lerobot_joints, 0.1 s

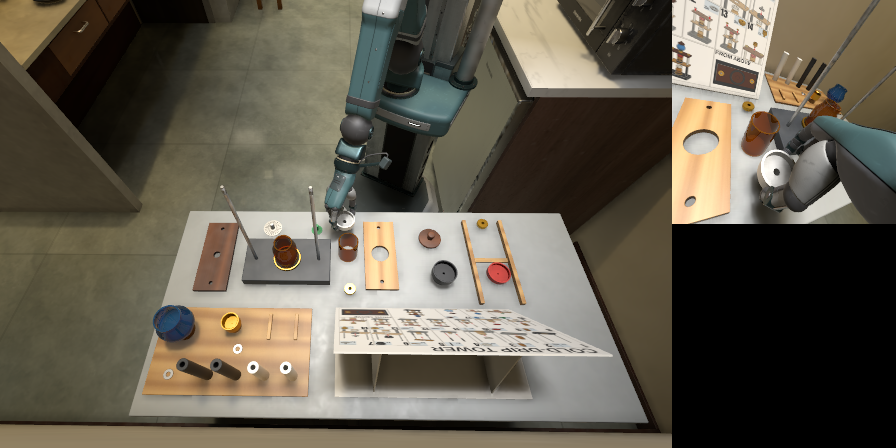R joints -6 21 131 -11 21, 537 76 57, 4 22 -97, 98 -19 0, 31, tips 15 15 124, 15 78 125, 6 44 64. Torso joints 486. Base. Camera 953 295 787, -46 -27 -85, -50 87 -1
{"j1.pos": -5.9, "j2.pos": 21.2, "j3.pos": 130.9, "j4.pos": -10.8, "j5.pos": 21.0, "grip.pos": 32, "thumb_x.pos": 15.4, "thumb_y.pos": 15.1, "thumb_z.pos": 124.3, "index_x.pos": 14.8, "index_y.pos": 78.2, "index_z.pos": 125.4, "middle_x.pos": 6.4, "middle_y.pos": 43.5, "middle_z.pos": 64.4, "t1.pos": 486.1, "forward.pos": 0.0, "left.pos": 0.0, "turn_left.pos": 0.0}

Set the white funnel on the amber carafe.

{"j1.pos": -3.4, "j2.pos": 17.4, "j3.pos": 126.6, "j4.pos": -2.9, "j5.pos": 20.9, "grip.pos": 17, "thumb_x.pos": 15.5, "thumb_y.pos": 28.4, "thumb_z.pos": 122.2, "index_x.pos": 16.1, "index_y.pos": 64.2, "index_z.pos": 123.3, "middle_x.pos": 6.4, "middle_y.pos": 44.5, "middle_z.pos": 62.6, "t1.pos": 486.1, "forward.pos": 0.0, "left.pos": 0.0, "turn_left.pos": 0.0}
